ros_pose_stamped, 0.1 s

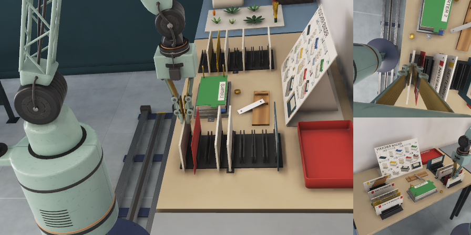R 98 -429 118, 0 0 -100, 0 -100 0, 5. Camera -1107 -678 942, 81 19 -56, 13 -98 -13
pose: {position: {x: 0.0979, y: -0.4295, z: 0.1177}, orientation: {x: -1.000, y: -0.002, z: -0.002, w: 0.000}}
gripper: {position: 0.0049}

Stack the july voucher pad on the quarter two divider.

pose: {position: {x: 0.1004, y: -0.4295, z: 0.1364}, orientation: {x: -1.000, y: -0.002, z: -0.002, w: 0.000}}
gripper: {position: 0.0002}
